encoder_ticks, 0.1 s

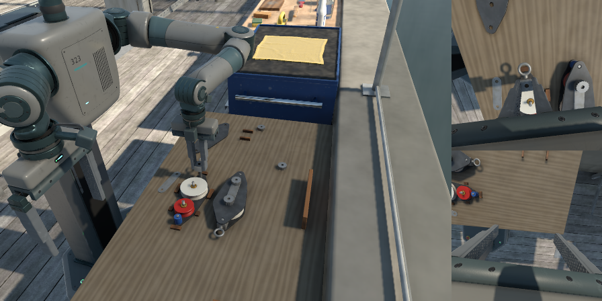R joints -2 116 7 123 -66 80 -147, 409 -470 262, 0 0 -100, 0 -100 0, 128. L joints 84 13 -93 114 -98 89 14, 462 -34 58, 0 0 -100, 100 5 0, 24. Torso joints 713. Base. Camera 834 -784 739, -28 75 -60, 95 32 -4
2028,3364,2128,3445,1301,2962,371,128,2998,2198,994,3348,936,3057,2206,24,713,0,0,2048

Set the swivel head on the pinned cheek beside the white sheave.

2027,3364,2128,3445,1301,2962,372,128,2991,2198,988,3346,926,3053,2206,0,713,0,0,2048
